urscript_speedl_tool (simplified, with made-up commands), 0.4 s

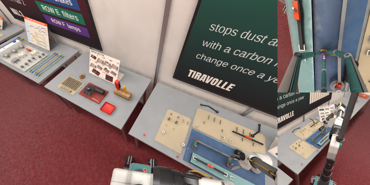R 715 1125 68, 1 100 -2, 84 0 55, 18, tips 0 -15 199, 13 8 199, -14 9 199. Base. Camera 1180, -1 83 55, 100 1 0

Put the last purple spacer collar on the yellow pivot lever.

speedl(in_tool([0.002, 0.000, 0.003, 0.00, 0.00, 0.00]), a=5)
rq_move(251)
set_thumb([0.000, 0.000, 0.000])
set_index([0.000, 0.000, 0.000])
set_middle([0.000, 0.000, 0.000])
set_base([0.000, 0.000, 0.000])
